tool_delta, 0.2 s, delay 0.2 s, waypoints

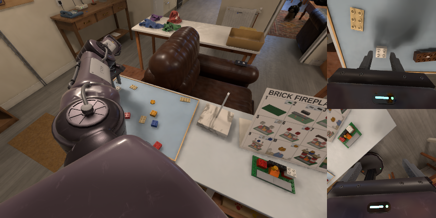R 516 282 -77, 4 100 1, 51 -1 -86, 110. L -307 580 681, 0 100 0, -47 0 -88, 45. Base. Head 54 50. Camera 634, 0 77 63, 100 0 0

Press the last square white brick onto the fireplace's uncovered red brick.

R500499500500500500500 L498499515500500500500 B500500500
